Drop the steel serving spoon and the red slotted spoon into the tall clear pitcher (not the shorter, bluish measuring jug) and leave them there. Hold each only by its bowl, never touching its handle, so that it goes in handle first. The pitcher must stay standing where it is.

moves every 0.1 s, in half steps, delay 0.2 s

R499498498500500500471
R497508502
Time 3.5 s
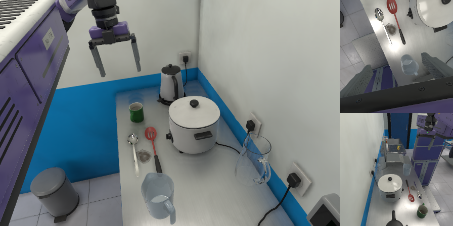C540 R455585410508599493599493511110e389552463

R495522508
R492542517503500501500
R489562523506498501500
R486578530511498503500
R485590533517498504500
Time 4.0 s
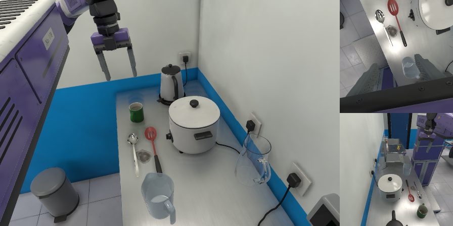C540 R454590412508600494599493511081e387555465

R484598536522496505500
R484600536525496506500
R484598536528496506500
R483598534528496506500
R485598533526496508500
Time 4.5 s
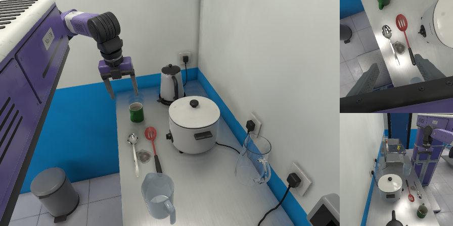C540 R450619423503599514599496514081e385562469

R487598532525496506500e533528501
R486598530526496505500e541532498
R486598530526496505500e548534494
R487596529528496506500e556538491
R486598527526496508500
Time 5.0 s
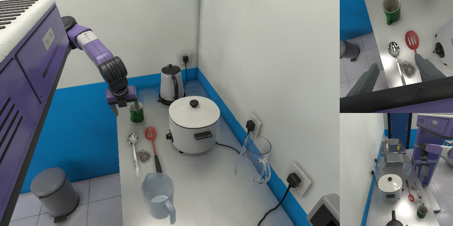C540 R446647432495592538599498517081e392568469

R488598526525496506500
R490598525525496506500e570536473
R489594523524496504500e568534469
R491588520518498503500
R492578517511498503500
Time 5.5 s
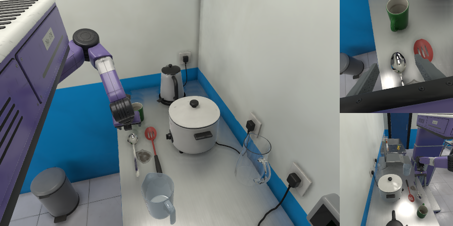C540 R443675440488580559598500521081e410580465

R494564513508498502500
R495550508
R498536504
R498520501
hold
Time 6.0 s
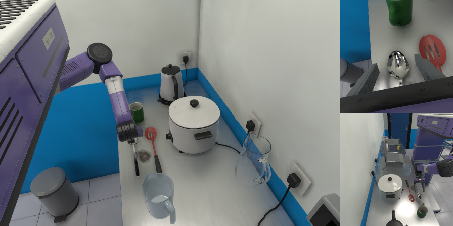C540 R441694444485574565597500522081e419594461

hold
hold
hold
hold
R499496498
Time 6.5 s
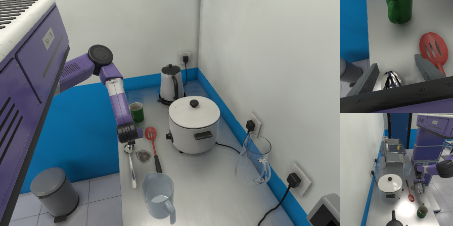C540 R441696444485574565597500522081e419596461

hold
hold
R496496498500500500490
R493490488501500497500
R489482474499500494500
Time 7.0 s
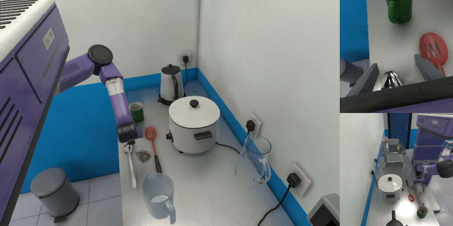C540 R441696444485574565597500522081e419596461

R483478461493500485500
R480480453492500479500
R482500455492500476500
R487526463494500478500
R496542482494500487500
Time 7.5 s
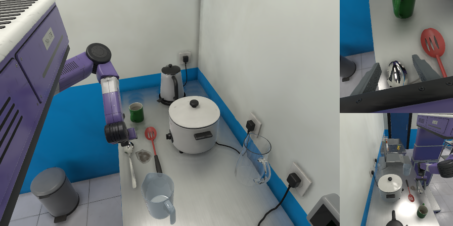C540 R438692436493578562597491522071e417595462

R503546498497500495493
R504538502
R504526502
R501512502
R500502500
